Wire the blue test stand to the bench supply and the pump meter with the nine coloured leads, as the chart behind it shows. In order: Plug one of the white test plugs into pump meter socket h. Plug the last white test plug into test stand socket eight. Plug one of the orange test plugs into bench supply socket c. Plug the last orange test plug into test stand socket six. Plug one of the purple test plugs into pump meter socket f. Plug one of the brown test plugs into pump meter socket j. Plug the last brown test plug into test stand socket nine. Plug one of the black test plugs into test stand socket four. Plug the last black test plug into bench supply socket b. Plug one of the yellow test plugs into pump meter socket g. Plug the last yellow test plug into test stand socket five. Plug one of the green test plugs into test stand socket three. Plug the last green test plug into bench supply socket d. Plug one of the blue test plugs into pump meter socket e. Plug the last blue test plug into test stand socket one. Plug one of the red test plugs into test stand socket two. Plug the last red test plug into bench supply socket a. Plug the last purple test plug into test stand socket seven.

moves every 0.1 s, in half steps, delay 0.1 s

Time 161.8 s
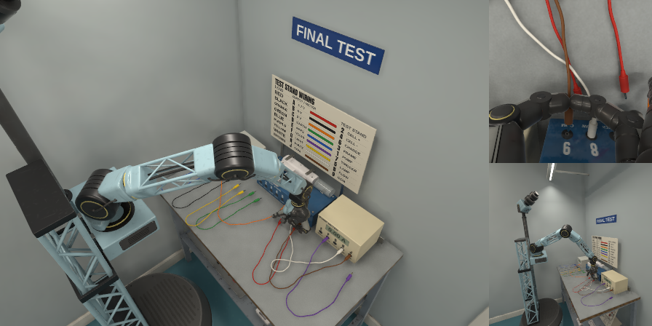C544 R548821477502600501434500576000t500487658i530611668m500508661r470600674e487665429

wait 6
R502500502
R504502504
R506504508
R508506508502500500500
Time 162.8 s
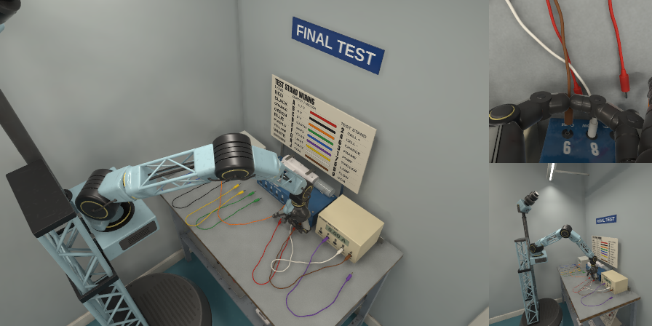C544 R549821477502600501434500576000t500487658i530611668m500508661r470598675e487665429

R508506508
R506506506
R506506506
R506506506
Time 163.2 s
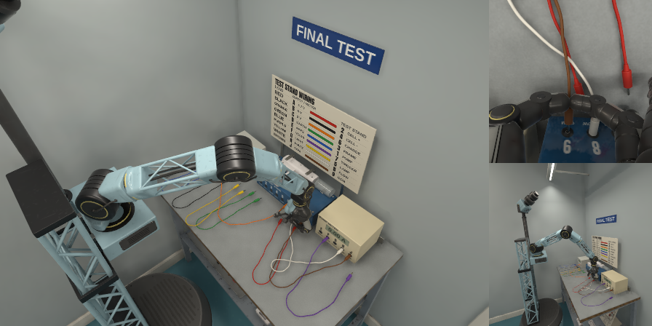C544 R550822479502600502434500576000t500487658i530611668m500508661r470598675e488667429

R506506506
R506504506
R506502506500502500500
R506498506
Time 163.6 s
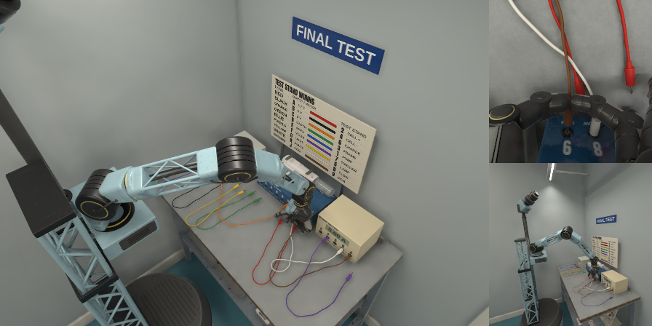C544 R551823480502600502434500575000t500487658i530611668m500508661r470598675e489669430

R506492506
R506488508
R504488508
R504490506
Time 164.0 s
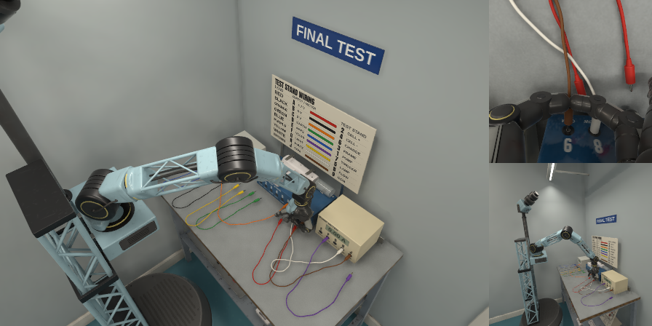C544 R552823480501600502435500576000t500487658i530611668m500508661r470598675e488669430

R504490506
R504490504
hold
R502496502
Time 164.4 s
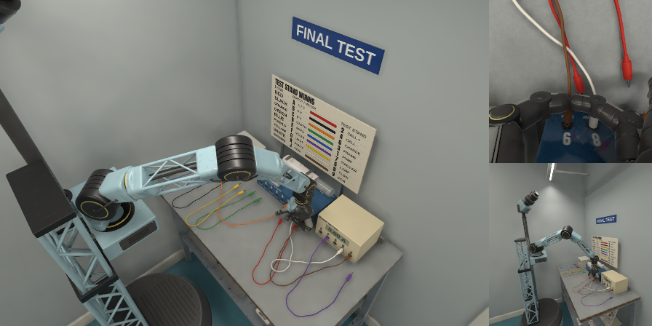C544 R552821481501600502435500576000t500487658i530611668m500508661r470598675e488668430

hold
hold
R504498504502496498500
R508498504504492496500
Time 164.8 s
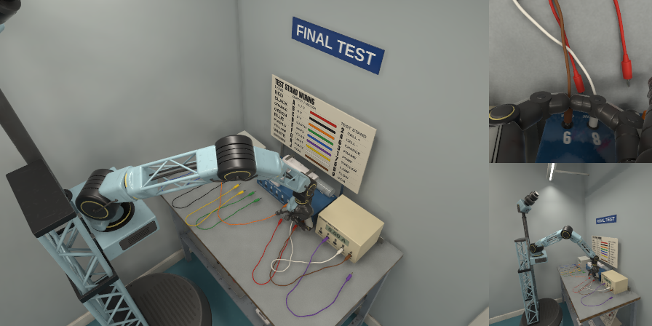C544 R552821481501600502435500576000t500487658i530611668m500508661r470598675e488668430

R510498504504490494500
R510496508504490494500
R510496510506490494500
R512496512506490494500
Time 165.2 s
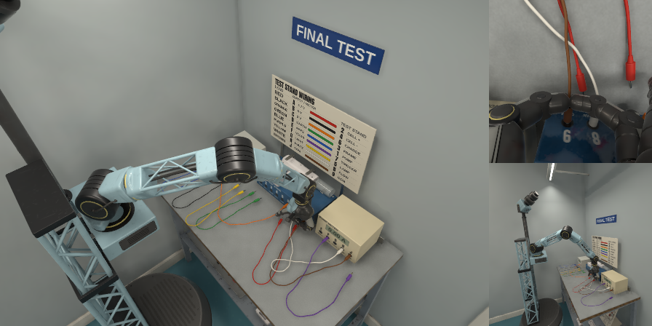C544 R553821481504600504430500572000t500487658i530611668m500508661r470598675e488668429

R512496510
R512496512502496498500t500504497
R512496512502498498500m500494497
R514496512
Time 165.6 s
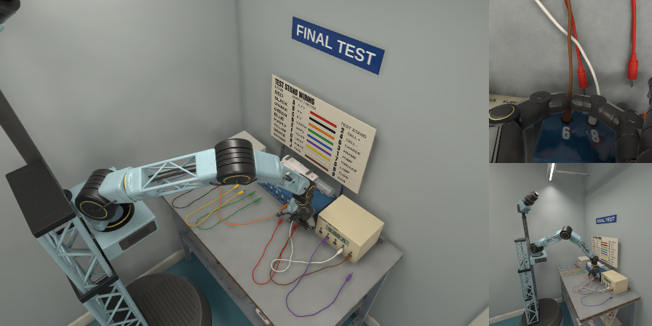C544 R554821482505600506428500569000t500486659i530611668m500508661r470598675e488669427

hold
hold
R500500500500500500500
R500498500
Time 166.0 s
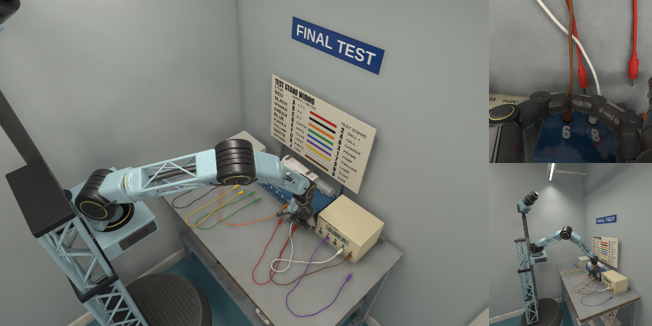C544 R555821482506600506428500569000t500486659i530611668m500509661r470598675e488669427

hold
R502498502
hold
Rt500504497
R502498502502500498500t500492505m500504503
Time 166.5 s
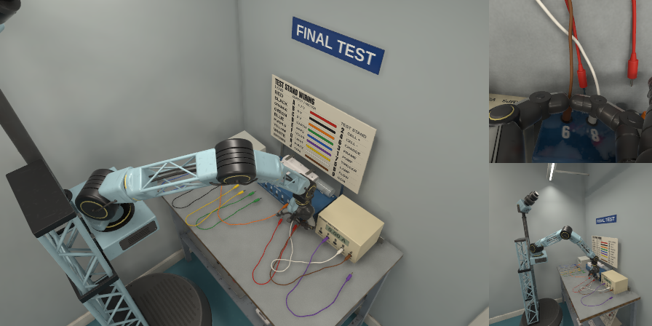C544 R554821482505600506428500569000t500486659i530611668m500508661r470598675e488669427

R502496502m500504502
Rm500504502
Rt500492504m500505502
Rt500492504m500505502
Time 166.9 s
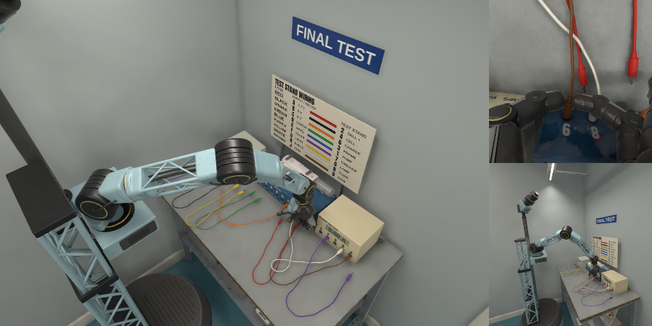C544 R555821482506600507428500569009t500479663i530611668m500512663r470598675e488668427

Rt500493503m500505502
Rt500494501m500505502
Rm500505502
Rt500498500m500505502
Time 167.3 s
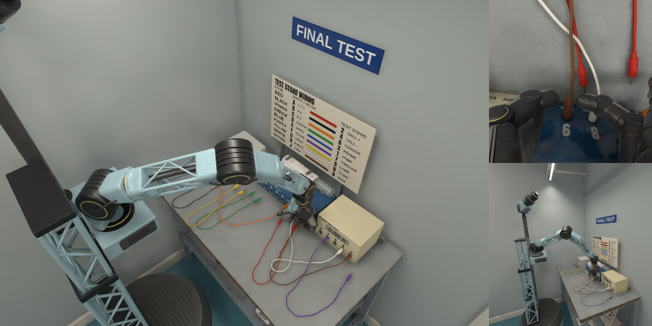C544 R555821482506600507428500569023t500472666i530611668m500518665r470598675e488668427

Rm500505502
Rt500500499m500505502
Rt500501499m500505502
Rm500505502
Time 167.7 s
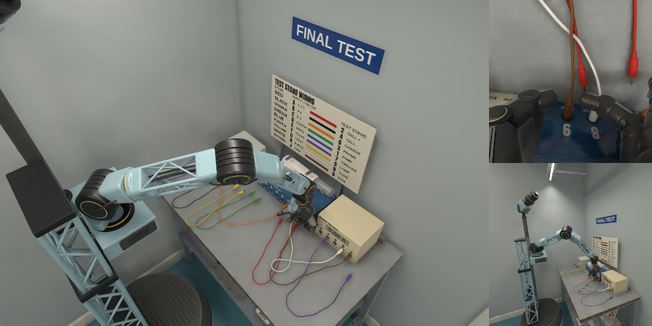C544 R555820482506600507428500569028t500471665i530611668m500522667r470598675e488668427

R498496500t500501499m500505502
R492480496498500502500m500505502
R490470494m500505502
R494478496m500504501
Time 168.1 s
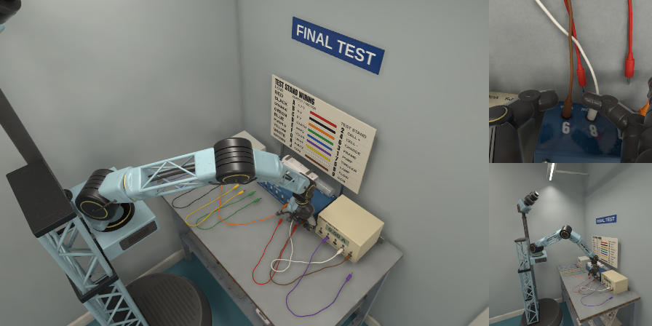C544 R554818482505600506428499569031t500472664i530611668m500526669r470598675e487667426

Rt500501499m500502501
Rm500501501
hold
R500492500t500505494i500513489m500510497r500527482
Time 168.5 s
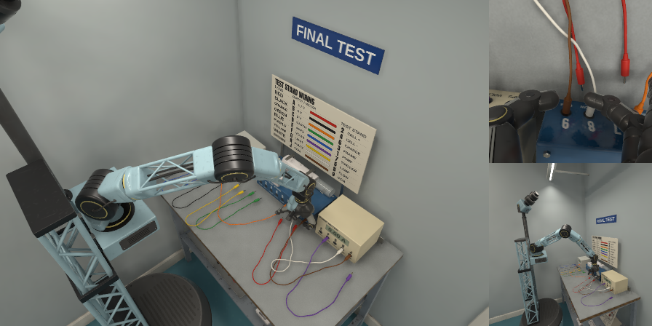C544 R553816481505600506428499569033t500472664i530611668m500529670r470598675e486665426

R500478500m500506491
R500454500i500511491m500501491
R498424500m500494494r500507494
R492404506m500491498
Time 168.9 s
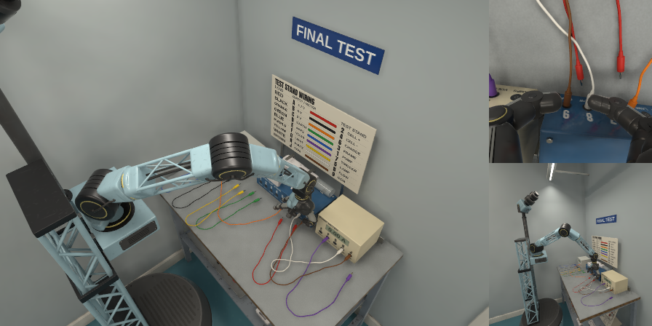C544 R553810481505600506428500569032t500477658i530624657m500533661r470623658e485662426

R481398517m500490499
R463408533500502502500m500494499
R442430550500506504500m500495500
R426456564502508504500t500499499i500498501m500498499r500499501
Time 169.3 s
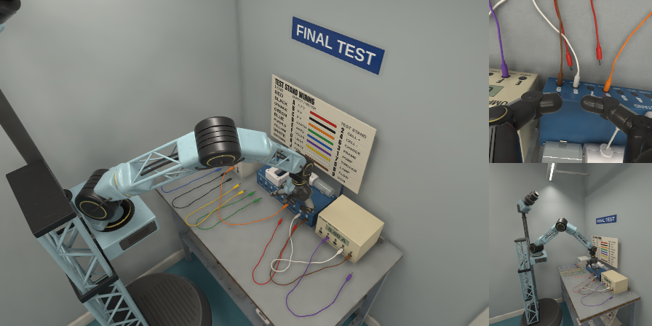C544 R548790486505600506428500570023t500477658i530625657m500523660r470625657e477647425

R418478573502508504500t500498500i500499500m500499500r500500499e477462535
R416492573500506506500t500499500m500499500r500500499
R414498573500506506500t500501499i500499501m500496499r500498502
R414500573502508504500t500501500i500501499m500500501r500501499
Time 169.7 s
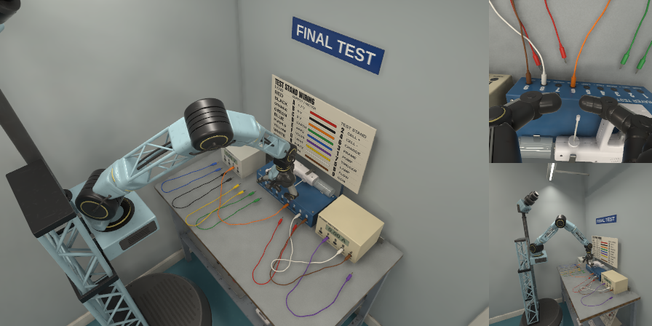C544 R531786500503600507432497574022t500476658i530623657m500521660r470624657e472638433

R412500573502508504500i500501500
R412500573502506504500m500501501r500501499
R414500575502506504500
R414500575502508504500
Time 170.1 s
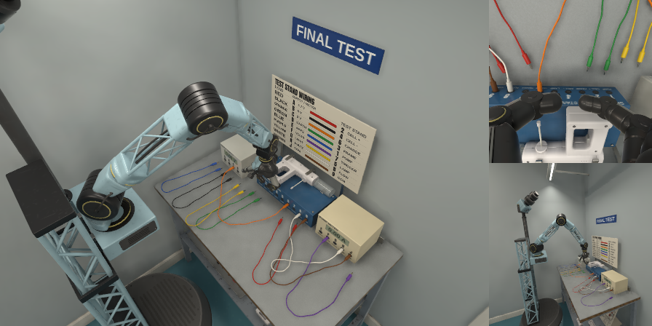C544 R513786515502600508436495577021t500477658i530625657m500521660r470625657e467633444

R414500573502508504500
R414500573502506504500
R414500573502506504500
R414498573502508504500
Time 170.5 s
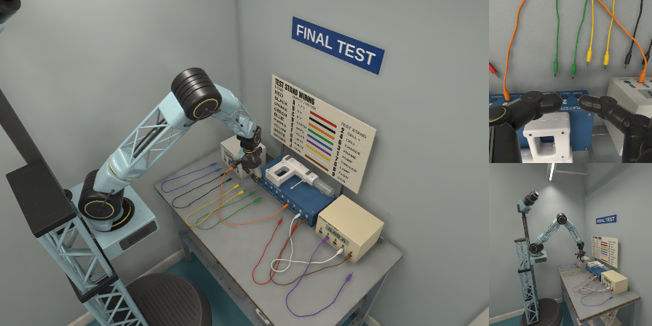C544 R495787530500600509441493580021t500477658i530624657m500521660r470625657e462629457

R414498573502508504500e478492553
R414502573502506504500
R414508573502506504500
R418520569502506504500
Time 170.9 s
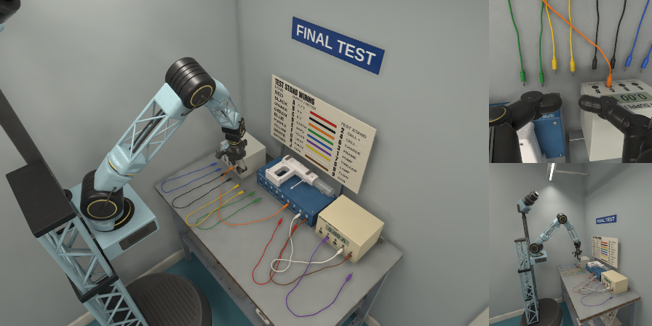C544 R477787545498599510445490583021t500477658i530624657m500521660r470625657e457627469

R428540560502506502500
R445560546502504502500
R469570527
R486566510
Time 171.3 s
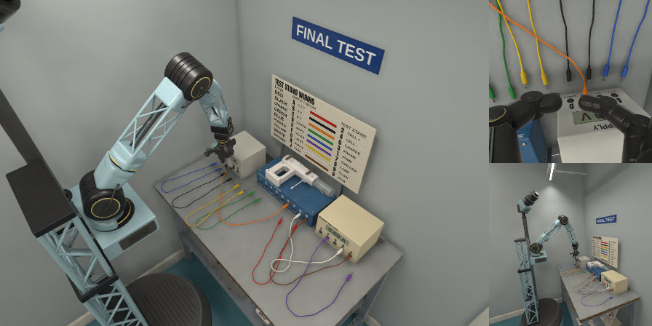C544 R464796557497599511449489585021t500477658i530624657m500521660r470625657e453630484

R496550500502500500500
R498530500
hold
R500502500
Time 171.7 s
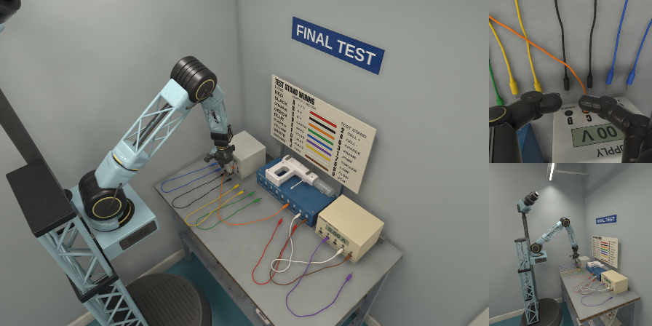C544 R463805558497599512449488585021t500477658i530624657m500521660r470625657e455637491

hold
hold
R500516500498492500500
R498534500496484498500
R498560502496476496500
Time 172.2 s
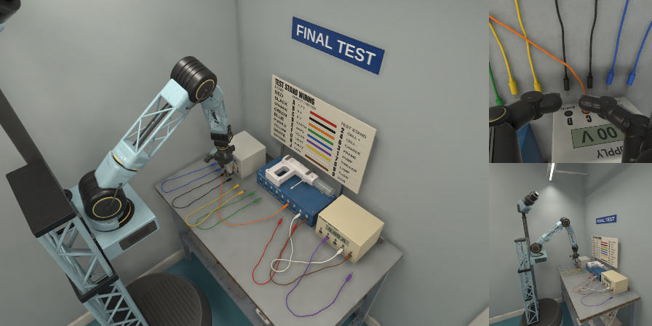C544 R463806558497599512447488584021t500477658i530624657m500521660r470625657e456638492

R498576504496472496500
R498584500496478496500
R500576500498486498500
R498556500500494498500
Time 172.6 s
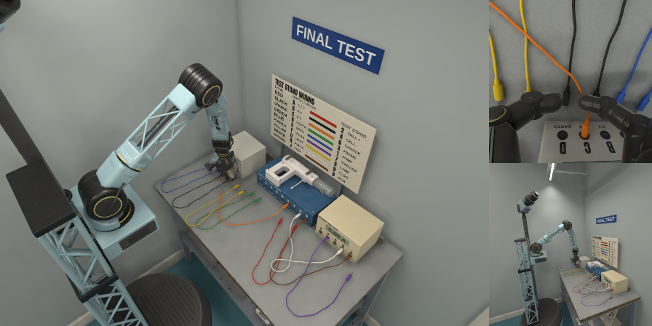C544 R463821558497600508434492574021t500477658i530624657m500521660r470625657e459649500

R500534498
R500516498
hold
hold
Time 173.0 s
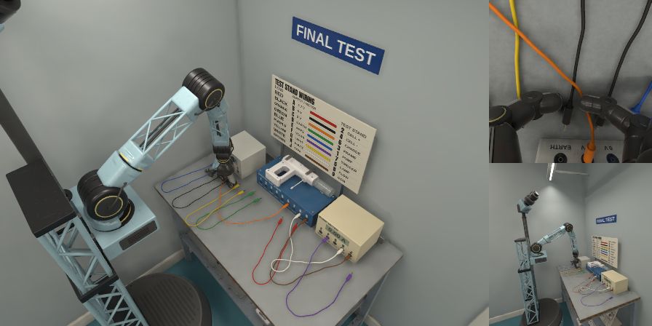C544 R462829558497600508431492572020t500477658i530624657m500520660r470625657e460654505

R500498500
R500494502
hold
hold
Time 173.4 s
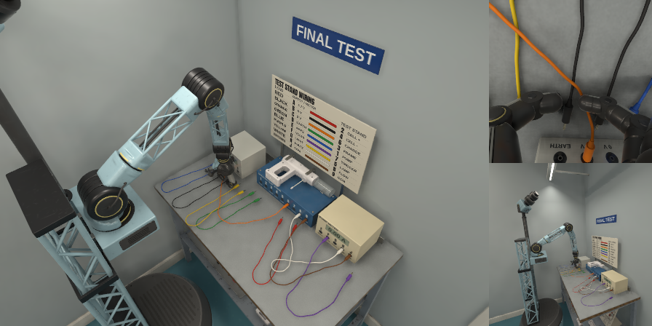C544 R462828558497600508432493572020t500477658i530624657m500520660r470625657e459654505

hold
Rt500502500m500498500
Rt500505500m500495500
Rm500495500
Rt500504500m500495500
